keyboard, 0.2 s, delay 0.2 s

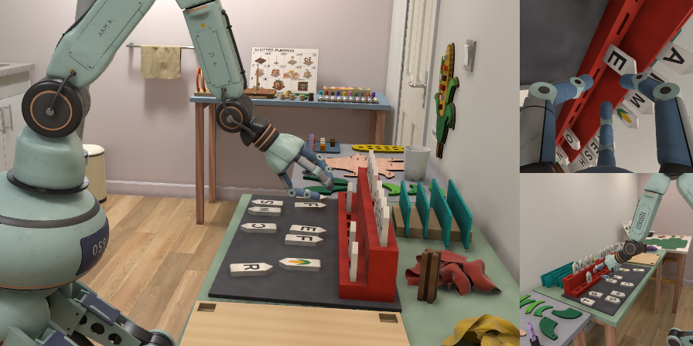R 148 374 1224, 78 62 -6, 61 -78 -10, 39, tips 0 -27 146, 24 14 147, -24 14 147. Base. Camera 1204, 1 27 96, 100 -2 0

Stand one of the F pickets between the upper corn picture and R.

> a6 r3 s16 i1 q1 j12
